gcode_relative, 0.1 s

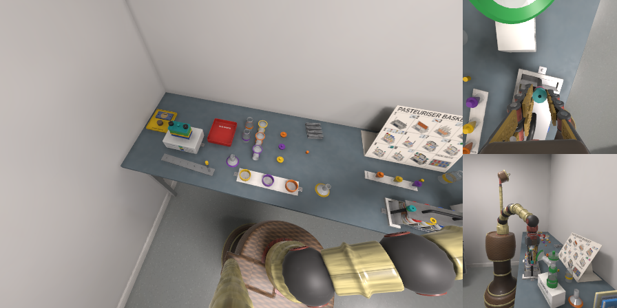R 428 -738 132, 0 -1 -100, -94 -34 0, 26. Base. Camera 38 200 894, 45 15 -88, 30 -95 -1

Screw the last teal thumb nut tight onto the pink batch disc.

G91 G1 X0.0 Y0.0 Z0.0 A0.0 B0.2 C-3.8 S19.9
